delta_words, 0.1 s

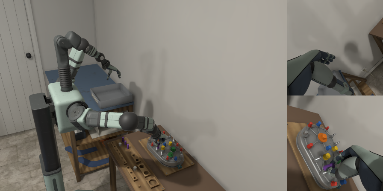R 122 978 1184, -1 100 0, 68 1 74, 3, tips 13 27 104, 14 48 105, 6 38 54, -9 35 48. L -210 762 1705, 0 100 0, -89 0 -46, 81, tips 13 10 103, 18 -89 104, 3 -89 105, -11 -90 102. Base. Camera 1108, 1 47 88, 100 -3 0

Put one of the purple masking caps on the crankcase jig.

R right 21 down 4 near 9 tipaway 0 close 3t501507498i501494498m500499501r500500501 L right 0 B500500500
